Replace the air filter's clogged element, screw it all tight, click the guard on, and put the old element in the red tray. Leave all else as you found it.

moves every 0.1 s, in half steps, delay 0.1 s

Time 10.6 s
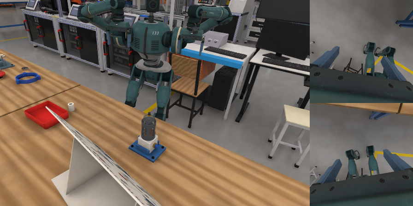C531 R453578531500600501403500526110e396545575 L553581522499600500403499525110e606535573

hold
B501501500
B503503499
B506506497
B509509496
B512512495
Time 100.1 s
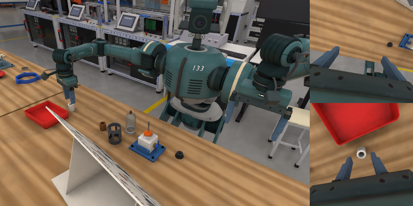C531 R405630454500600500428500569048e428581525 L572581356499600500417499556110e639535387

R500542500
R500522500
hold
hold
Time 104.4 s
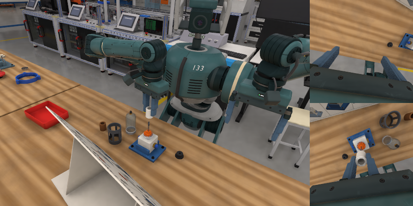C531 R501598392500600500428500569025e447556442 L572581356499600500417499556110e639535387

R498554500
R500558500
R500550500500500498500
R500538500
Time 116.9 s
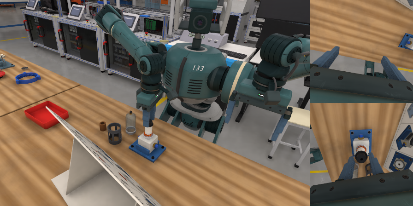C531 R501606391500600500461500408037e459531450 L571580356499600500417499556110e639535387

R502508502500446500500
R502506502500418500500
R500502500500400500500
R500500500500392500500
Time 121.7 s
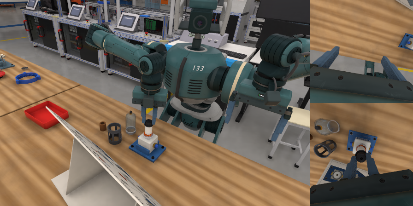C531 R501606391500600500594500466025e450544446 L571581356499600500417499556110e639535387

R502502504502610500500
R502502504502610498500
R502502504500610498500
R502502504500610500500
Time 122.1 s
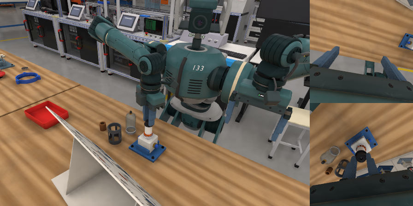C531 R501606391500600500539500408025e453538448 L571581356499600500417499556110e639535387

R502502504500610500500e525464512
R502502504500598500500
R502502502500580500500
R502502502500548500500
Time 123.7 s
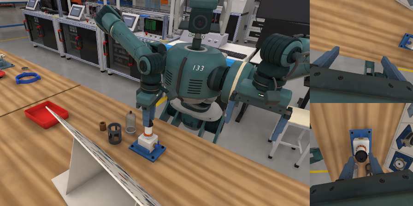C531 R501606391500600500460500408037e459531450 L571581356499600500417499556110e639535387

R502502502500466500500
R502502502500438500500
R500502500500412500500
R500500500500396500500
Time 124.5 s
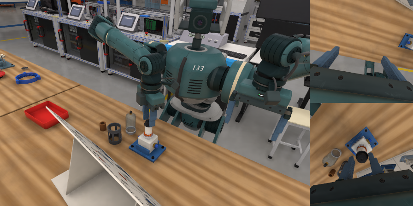C531 R501606392500600500567500426037e451542447 L571581356499600500417499556110e639535387

R500500500500390500500e491524491
R500500500500390500500
R500500498500388500500
R500500500500388500500
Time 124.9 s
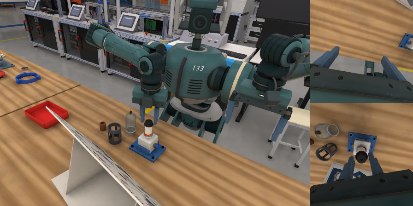C531 R501606392500600500600500500037e448548445 L572581356499600500417499556110e639535387

R502500500500390500500
R502500500500390500500e494520494
R500500500500390500500
R500500500498390500500
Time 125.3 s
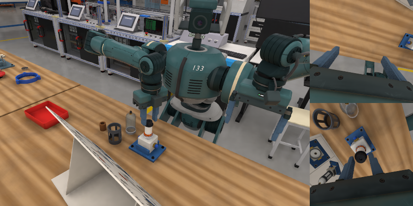C531 R501606392500600501575500566037e447552443 L571581356499600500417499556110e639535387

R500502500500390500500
R500500500500390502500
R500500500500390502500e498516494
R500500500500390500500
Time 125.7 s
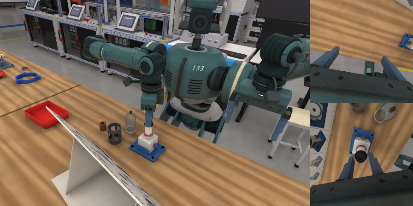C531 R501606392500600500491500600037e446558441 L571581356499600500417499556110e639535387

R500500498500388500500
R500500498500388500500
R500500500500390500500
R500500500500394502500e500510496
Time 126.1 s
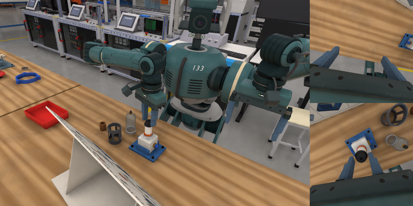C531 R501606392500600500420500560037e445563440 L571581356499600500417499556110e639535387

R500500500500408502500
R502500500500428500463
R500500500500460500500
hold
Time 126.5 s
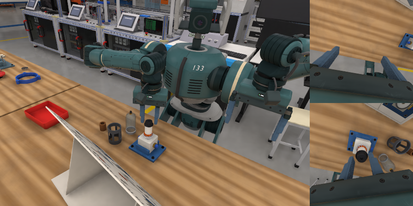C531 R501606392500600500400500503029e445565440 L571581356499600500417499556110e639535387

R502500500
R502500500500508500500
R502500500500532500500
R502500500500562500500
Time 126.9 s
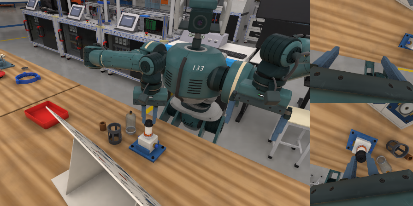C531 R501606392500600500400500506025e445564440 L571581356499600500417499556110e639535387

R502500500500588500500
R502500500500604498500
R502500500500610498500e499480508
R502500500500612498500
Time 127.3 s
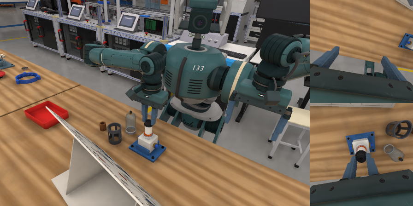C531 R501606392499600500426500567025e446561440 L571581356499600500417499556110e639535387

R500500500500612498500
R500500502500610498500
R500500502498610500500
R500500502500610500500e503474508
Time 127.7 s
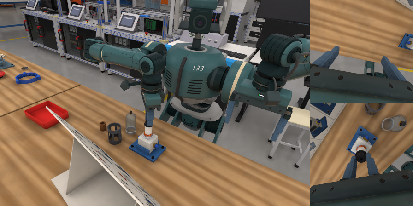C531 R501606391500600500500500600025e446557442 L572581356499600500417499556110e639535387

R500500502500610500500
R500502502500612500500
R500502502500612500500
R500502502500610500500
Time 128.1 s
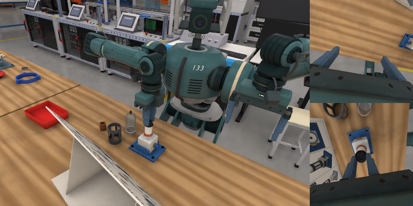C531 R501606391500600500574500567025e447552443 L571581356499600500417499556110e639535387

R500502504500610500500e509470511
R500502504500610500500
R502502504502610500500
R502502504502610500500
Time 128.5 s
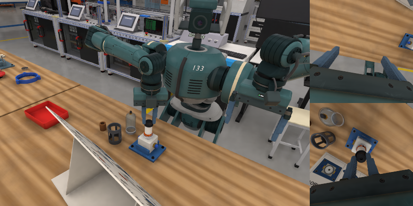C531 R501606391500600500600500491025e449546445 L572581356499600500417499556110e639535387

R502502504502610500500
R502502504502610500500
R502502504500610498500e517468511
R502502504500612498500
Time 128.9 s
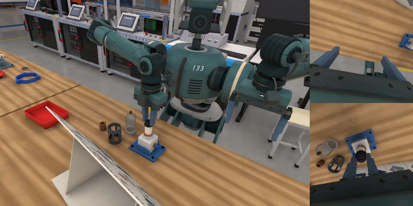C531 R501606391500600500561500420025e452540447 L571581356499600500417499556110e639535387

R502504504500612500500
R502504504500606500500
R502504504500592498500
R502504502500572498500
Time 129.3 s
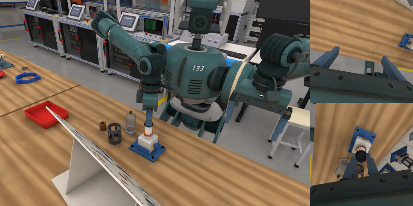C531 R501606391500600500484500401025e457534449 L571581356499600500417499556110e639535387

R502504502502540500500
hold
hold
R500500500500500500500
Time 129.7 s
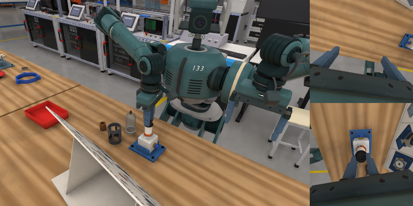C531 R501606391500600500460500408025e458532450 L571581356499600500417499556110e639535387

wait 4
R500500500500500500515
R500500500500500500512
hold
hold
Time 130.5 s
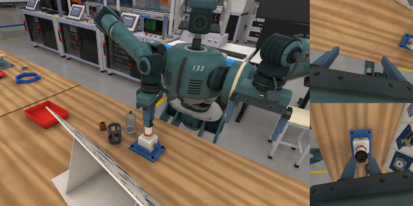C531 R501606391500600500460500409037e458532450 L572580356499600500417499556110e639535387

R500500500500486500500
R502502502500456500500
R502502502500428500500
R500502502500406500500
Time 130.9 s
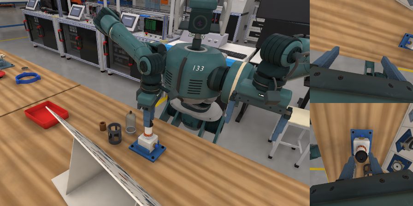C531 R502606392500600500481500402037e456535449 L572581356499600500417499556110e639535387

R500500500500394500500
R500500500500390500500
R500500500500390500500
R500500500500390500500
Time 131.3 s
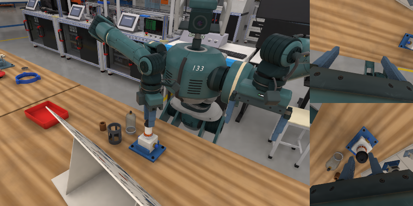C531 R502606392500600500556500417037e451542447 L571581356499600500417499556110e639535387

R500500498500390500500
R500500498500390500500e493522491
R500500500500390500500
R500500500500388502500
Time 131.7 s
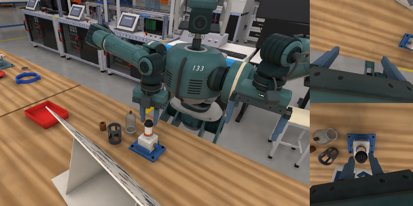C531 R501607392500600500599500485037e449548445 L571581356499600500417499556110e639535387

R500500500500388500500
R502500500500390500500
R500500500500390500500
R500500500500390500500e494518496
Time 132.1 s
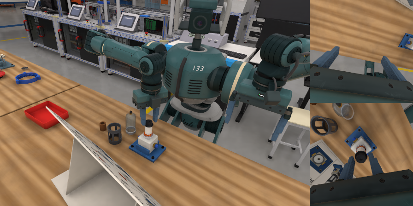C531 R501606392500600500584500555037e447553443 L571581356499600500417499556110e639535387

R500500500500390500500
R500500500500390500500
R500500500500390500500
R500500500500390500500
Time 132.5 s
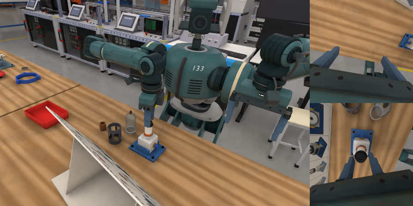C531 R501607392500600500506500600037e446559441 L571581356499600500417499556110e639535387

R500500500500390500500
R500500500500388502500e498514496
R500500500500388502500
R502500500500390500500
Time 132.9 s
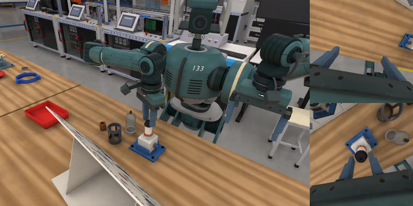C531 R501606392500600500430500571037e446562440 L571580356499600500417499556110e639535387

R500500498500398500500
R500500500500412500500
R500500500500436500463
R500500500500470500500
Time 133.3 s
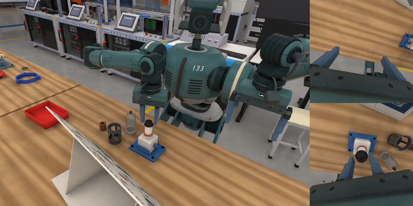C531 R501607392500600500400500508036e445566439 L571581356499600500417499556110e639535387

hold
R502500500500500500500
hold
hold
R502500500500514500500
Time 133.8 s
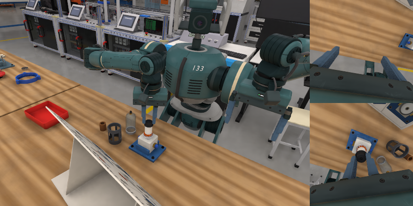C531 R501606392500600500400500501024e445566439 L571581356499600500417499556110e639535387

R502502500500542500500
R502502500500570500500e502482504
R502502500500594500500
R502502500500608500500
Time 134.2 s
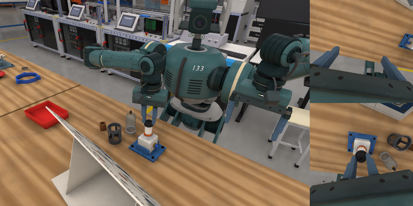C531 R501606392500600500407500537024e445563440 L571581356499600500417499556110e639535387

R502502500500612500500
R502502500500612498500
R500502500500610498500
R500502502500610498500e501476508
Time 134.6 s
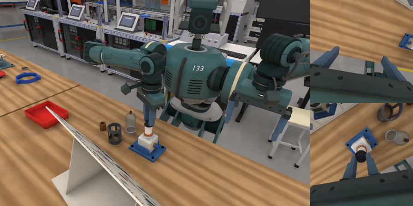C531 R501606392500600500465500594024e446560441 L571581356499600500417499556110e639535387

R500502502500612500500
R500502502500612500500
R500502502500610500500
R500502502500610500500
